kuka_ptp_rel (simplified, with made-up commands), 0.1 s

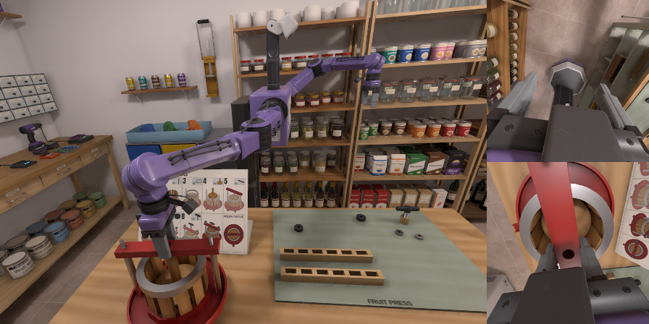R joints 105 85 -104 42 124 -112 76, -121 -814 213, 0 3 -100, -22 97 3, 36. L joints 130 38 60 85 -24 -110 87, 543 213 369, 0 0 -100, 22 -98 0, 94. Torso joints 837. Base. Camera 199 -1191 625, -25 88 -40, 97 24 -7

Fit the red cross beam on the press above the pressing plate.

R: PTP_REL {A1 0.05, A2 0.19, A3 0.16, A4 -0.27, A5 -0.24, A6 0.19, A7 -0.09}
R: GRIP(50.9)
